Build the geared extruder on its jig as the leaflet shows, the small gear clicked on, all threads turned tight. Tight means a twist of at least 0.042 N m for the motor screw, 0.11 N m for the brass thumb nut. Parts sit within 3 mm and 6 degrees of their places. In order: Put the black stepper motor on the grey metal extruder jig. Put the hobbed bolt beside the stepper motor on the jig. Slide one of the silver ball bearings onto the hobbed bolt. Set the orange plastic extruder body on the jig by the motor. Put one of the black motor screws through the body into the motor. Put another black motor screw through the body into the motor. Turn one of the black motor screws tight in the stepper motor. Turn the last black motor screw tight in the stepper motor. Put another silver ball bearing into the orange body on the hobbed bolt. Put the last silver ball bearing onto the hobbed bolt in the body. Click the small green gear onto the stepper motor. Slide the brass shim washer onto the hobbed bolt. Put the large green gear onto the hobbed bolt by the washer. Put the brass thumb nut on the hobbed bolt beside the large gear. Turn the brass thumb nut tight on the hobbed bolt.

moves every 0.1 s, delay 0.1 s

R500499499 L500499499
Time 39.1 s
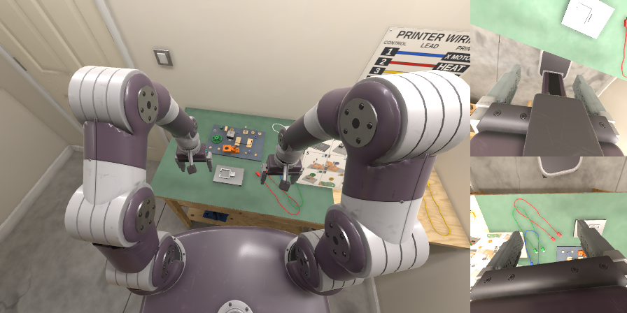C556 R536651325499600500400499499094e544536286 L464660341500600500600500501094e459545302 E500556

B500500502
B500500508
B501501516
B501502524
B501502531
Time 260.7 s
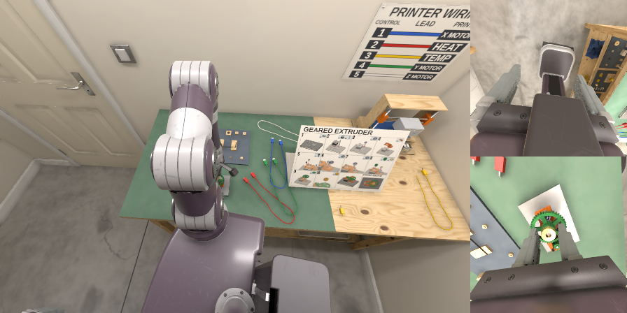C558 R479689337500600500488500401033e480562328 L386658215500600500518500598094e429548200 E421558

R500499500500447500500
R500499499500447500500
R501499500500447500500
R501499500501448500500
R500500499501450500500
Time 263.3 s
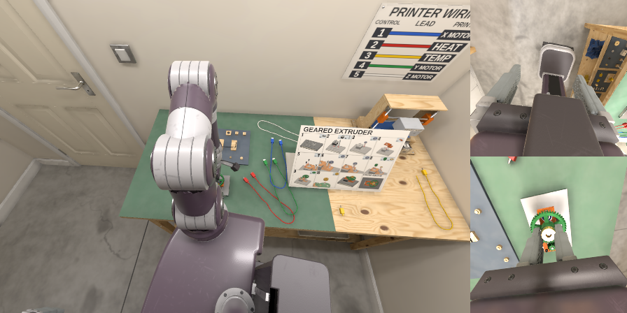C558 R479689338500600500472500404024e480562329 L386658215500600500518500598094e429548200 E421558

R500499500500553500500
R500499500500553500500
R500499500501553500500
R500499499501553500500
R500499499501553500500
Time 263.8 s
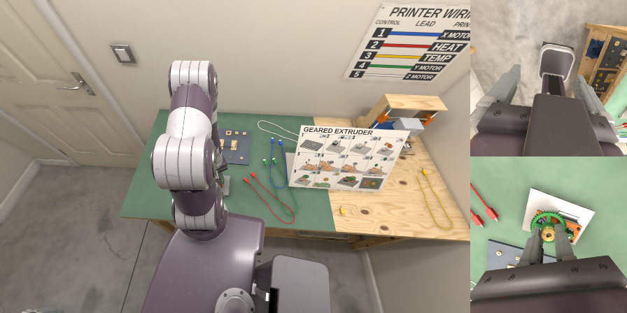C558 R479689337500600500403500475024e480562328 L386658215500600500518500598094e429548200 E421558

R500499499500552500500
R500499500500553501500
R500499499500553501500
R500499499500553500500
R500499499500553500500
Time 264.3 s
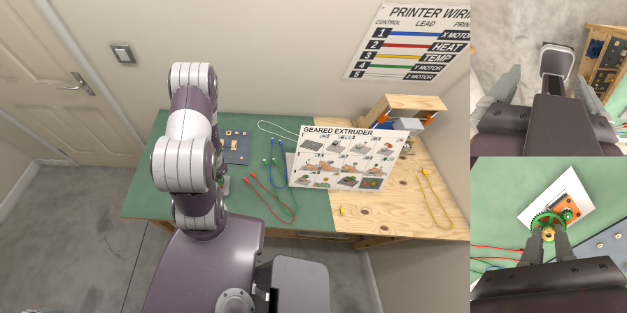C558 R479689338500600500429500571024e480562328 L386658215500600500518500598094e429548200 E421558

R500499499500552501500
R500499499500553501500
R500499499500552501500
R500499499500553500500
R500499499500553500500
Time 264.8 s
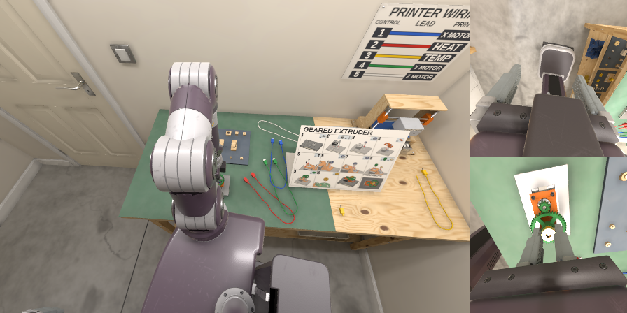C558 R479689338500600500524500597023e480562328 L386658215500600500518500598094e429548200 E421558

R500499499500552501500
R500499499500552501500
R499499499499548501500
R499499499499539501500
R499499499500524501500
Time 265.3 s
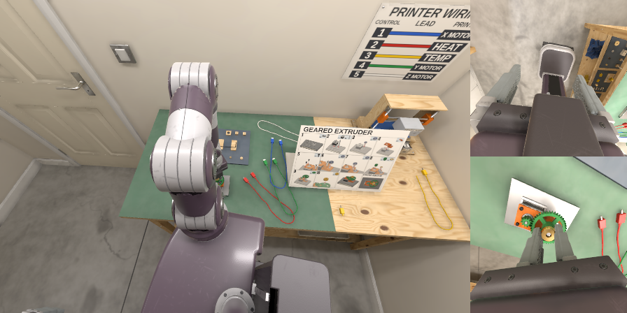C558 R479689338500600500594500535023e480562328 L386658215500600500518500598094e429548200 E421558

R499499498500509501500
hold
hold
R499499499500499500510
hold
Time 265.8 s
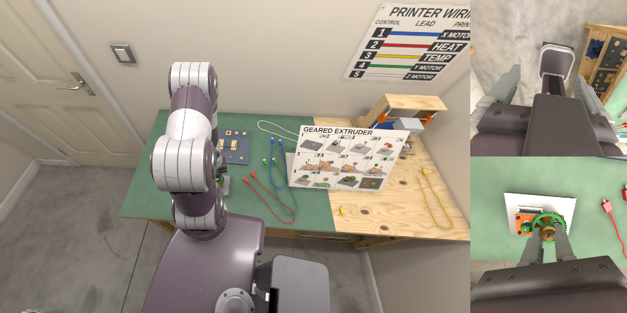C558 R479689338500600500598500520023e480562328 L386658215500600500518500598094e429548200 E421558

hold
R500500498
R500500499500495501500
R501499499500481501500
R501499499500465500500
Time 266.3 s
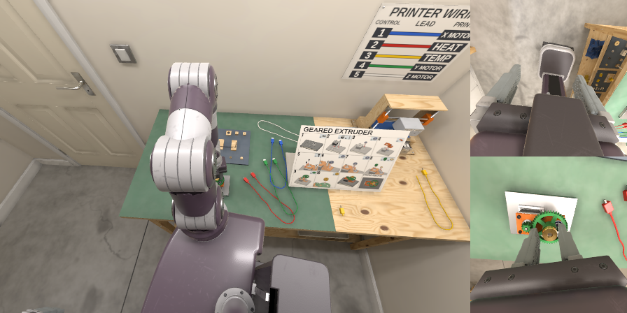C558 R479689338500600500596500528033e480562328 L386658215500600500518500598094e429548200 E421558

R500499499500453499500
R500499499500446499500
R500499499500445500500
R500499499500444500500
R501499499501444500500
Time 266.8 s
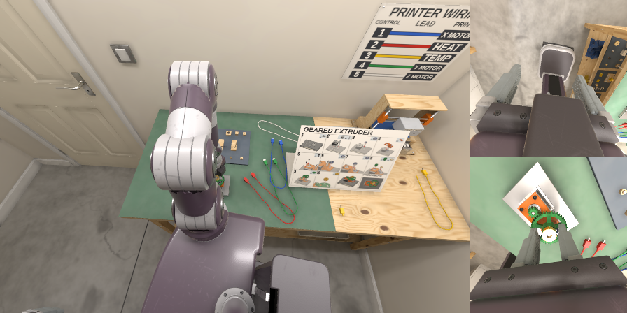C558 R479689338500600500532500595033e480562328 L386658215500600500518500598094e429548200 E421558

R501499499500445500500
R501499499500444500500
R500500499500443500500
R500500499500444500500
R501500498500445500500
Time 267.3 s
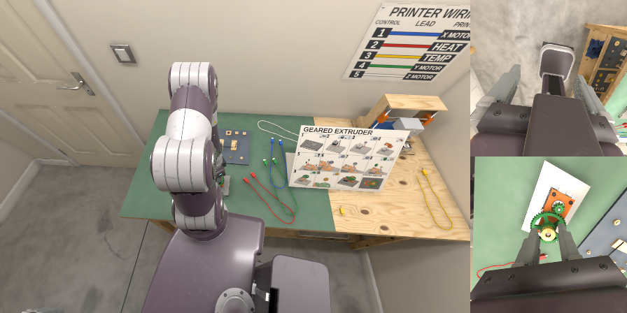C558 R479689338500600500430500572033e480563328 L386658215500600500518500598094e429548200 E421558

R501499499500447500500
R501499499500450499500e500499506
R500499499500449500500 Le500500500
R500500500500446500500
R501500499500444500500
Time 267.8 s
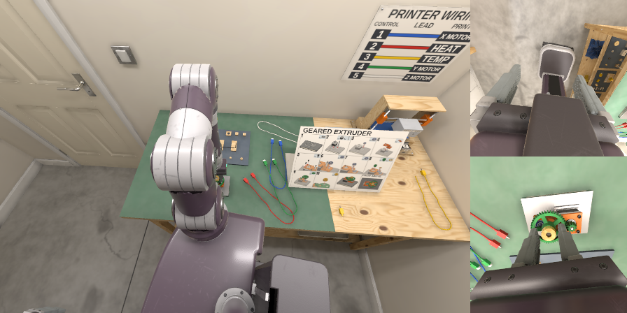C558 R479690338500600500403500476033e480563329 L386659215501600500518500598094e429549200 E421558

R501498499501446500500
R500498499501452500500
R500499499500462499500
R501499500500478499500
R500499500500493500500
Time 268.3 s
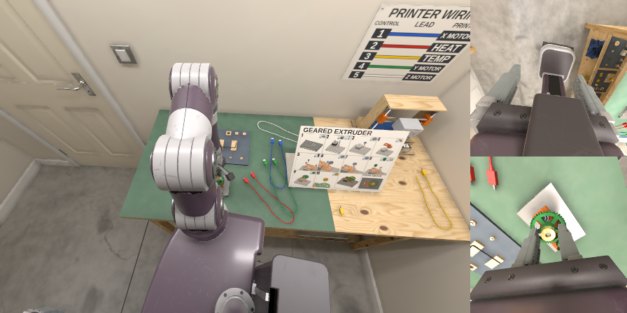C558 R479690338500600500458500409033e480563328 L386659215500600500518500598094e429549200 E421558

hold
hold
hold
hold
R501499499500500500495
hold
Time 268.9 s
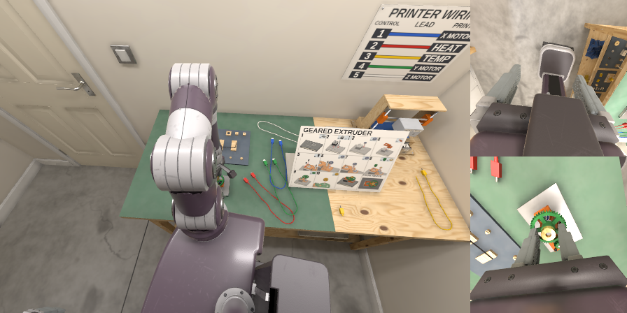C558 R479690338500600500460500408033e480563328 L386659215500600500518500598094e429549200 E421558

R500500499500500500495
hold
R500499499500500500495
hold
R500499499500507500495
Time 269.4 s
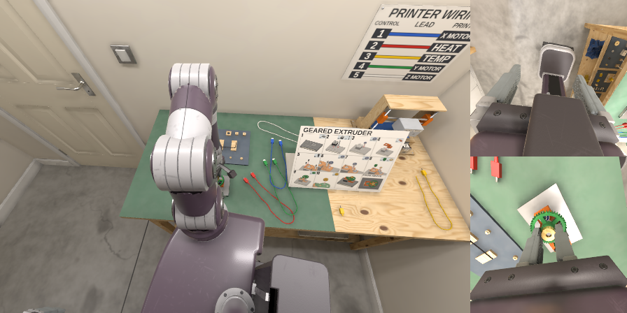C558 R479690338500600500460500408024e480563328 L386659215500600500518500598094e429549200 E421558

R500499499500522500500
R500499499500537500500
R500499499501549501500
R500499499501555501500
R500499499500555501500
